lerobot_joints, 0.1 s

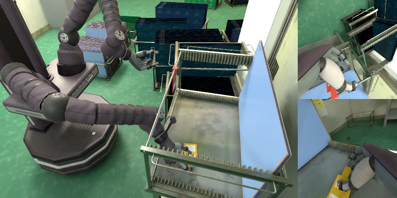R joints 26 75 44 69 43 -56 -19, 834 -216 464, 70 24 -67, 27 -96 -5, 34, tips 15 7 140, 15 77 141, 6 35 80, -9 32 70, -22 32 62. L joints 10 30 38 122 75 -68 113, 581 183 704, 91 41 -1, 5 -9 99, 34, tips 15 -7 140, 16 -77 141, 7 -35 79, -9 -32 70, -22 -31 63. Torso joints 204. Camera 835 -683 1234, -25 70 -67, 96 29 -6
{"right_j1.pos": 25.6, "right_j2.pos": 74.8, "right_j3.pos": 43.7, "right_j4.pos": 69.2, "right_j5.pos": 43.4, "right_j6.pos": -55.6, "right_j7.pos": -19.1, "right_grip.pos": 30, "right_thumb_x.pos": 14.8, "right_thumb_y.pos": 6.7, "right_thumb_z.pos": 139.7, "right_index_x.pos": 15.0, "right_index_y.pos": 77.0, "right_index_z.pos": 140.8, "right_middle_x.pos": 6.2, "right_middle_y.pos": 34.8, "right_middle_z.pos": 79.8, "right_ring_x.pos": -8.9, "right_ring_y.pos": 32.2, "right_ring_z.pos": 70.1, "right_little_x.pos": -22.1, "right_little_y.pos": 31.8, "right_little_z.pos": 62.5, "left_j1.pos": 9.7, "left_j2.pos": 29.7, "left_j3.pos": 37.7, "left_j4.pos": 122.5, "left_j5.pos": 74.6, "left_j6.pos": -68.4, "left_j7.pos": 112.7, "left_grip.pos": 30, "left_thumb_x.pos": 14.8, "left_thumb_y.pos": -7.2, "left_thumb_z.pos": 139.9, "left_index_x.pos": 15.6, "left_index_y.pos": -77.0, "left_index_z.pos": 141.2, "left_middle_x.pos": 6.6, "left_middle_y.pos": -35.0, "left_middle_z.pos": 79.5, "left_ring_x.pos": -9.0, "left_ring_y.pos": -32.2, "left_ring_z.pos": 70.0, "left_little_x.pos": -21.9, "left_little_y.pos": -31.4, "left_little_z.pos": 62.7, "t1.pos": 204.3}

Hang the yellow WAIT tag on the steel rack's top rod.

{"right_j1.pos": 27.2, "right_j2.pos": 74.1, "right_j3.pos": 43.2, "right_j4.pos": 70.1, "right_j5.pos": 42.5, "right_j6.pos": -51.0, "right_j7.pos": -20.8, "right_grip.pos": 30, "right_thumb_x.pos": 15.3, "right_thumb_y.pos": 6.5, "right_thumb_z.pos": 139.8, "right_index_x.pos": 15.1, "right_index_y.pos": 77.5, "right_index_z.pos": 140.7, "right_middle_x.pos": 6.2, "right_middle_y.pos": 34.8, "right_middle_z.pos": 80.2, "right_ring_x.pos": -8.9, "right_ring_y.pos": 32.0, "right_ring_z.pos": 70.4, "right_little_x.pos": -22.1, "right_little_y.pos": 31.3, "right_little_z.pos": 62.6, "left_j1.pos": 9.7, "left_j2.pos": 29.7, "left_j3.pos": 37.7, "left_j4.pos": 122.5, "left_j5.pos": 74.6, "left_j6.pos": -68.4, "left_j7.pos": 112.7, "left_grip.pos": 30, "left_thumb_x.pos": 14.8, "left_thumb_y.pos": -7.1, "left_thumb_z.pos": 139.9, "left_index_x.pos": 15.6, "left_index_y.pos": -76.8, "left_index_z.pos": 141.1, "left_middle_x.pos": 6.7, "left_middle_y.pos": -35.0, "left_middle_z.pos": 79.6, "left_ring_x.pos": -8.3, "left_ring_y.pos": -32.3, "left_ring_z.pos": 69.6, "left_little_x.pos": -22.0, "left_little_y.pos": -31.4, "left_little_z.pos": 62.8, "t1.pos": 204.2}
